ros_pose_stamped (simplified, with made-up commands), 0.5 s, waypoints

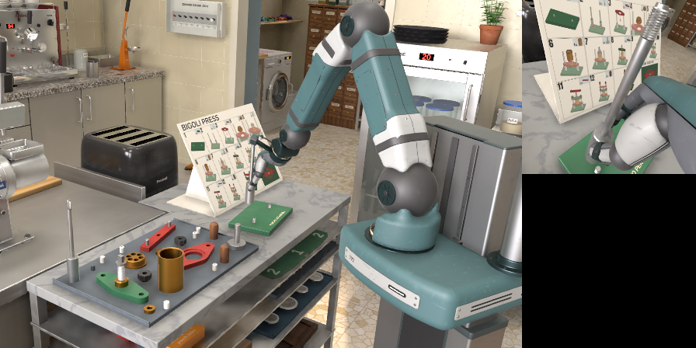R 104 -540 137, 38 -20 -90, -47 -88 0, 11, tips 16 28 124, 15 63 125, 7 45 64. Base. Camera 809 715 670, -48 -82 -33, -87 49 6
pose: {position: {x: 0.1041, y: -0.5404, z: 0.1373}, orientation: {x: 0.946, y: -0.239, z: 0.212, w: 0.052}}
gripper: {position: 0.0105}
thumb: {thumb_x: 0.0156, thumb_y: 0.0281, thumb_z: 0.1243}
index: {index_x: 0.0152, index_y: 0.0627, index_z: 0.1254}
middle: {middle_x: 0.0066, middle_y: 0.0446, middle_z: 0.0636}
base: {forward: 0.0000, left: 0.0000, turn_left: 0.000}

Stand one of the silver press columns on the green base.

pose: {position: {x: 0.0854, y: -0.5434, z: 0.1297}, orientation: {x: 0.943, y: -0.253, z: 0.208, w: 0.058}}
gripper: {position: 0.0000}
thumb: {thumb_x: 0.0176, thumb_y: 0.0483, thumb_z: 0.1182}
index: {index_x: 0.0187, index_y: 0.0444, index_z: 0.1191}
middle: {middle_x: 0.0065, middle_y: 0.0447, middle_z: 0.0635}
